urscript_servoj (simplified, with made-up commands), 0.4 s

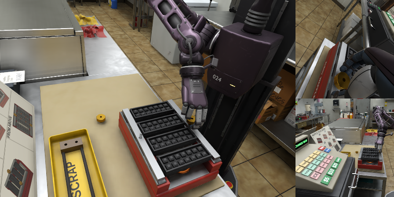R joints 133 27 -122 130 81 -33 56, 383 34 116, 0 -1 -100, 59 81 0, 38, tips 13 14 105, 20 65 106, 6 65 106, -8 34 55, -18 33 50. Torso joints 537. Base. Camera 797 207 484, -62 -51 -60, -70 71 11
servoj([2.3171, 0.4720, -2.1313, 2.2709, 1.4071, -0.5822, 0.9789])
rq_move(135)
set_thumb([0.013, 0.014, 0.105])
set_index([0.020, 0.065, 0.106])
set_middle([0.006, 0.065, 0.106])
set_ring([-0.008, 0.034, 0.055])
set_little([-0.018, 0.033, 0.050])
set_torso([0.537])
set_base([0.000, 0.000, 0.0000])

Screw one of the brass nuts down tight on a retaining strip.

servoj([1.9382, 0.5898, -1.7759, 2.0283, 2.0198, -0.8206, -0.2907])
rq_move(155)
set_thumb([0.013, 0.019, 0.105])
set_index([0.020, 0.058, 0.106])
set_middle([0.006, 0.059, 0.106])
set_little([-0.017, 0.032, 0.050])
set_base([0.000, 0.000, 0.0002])
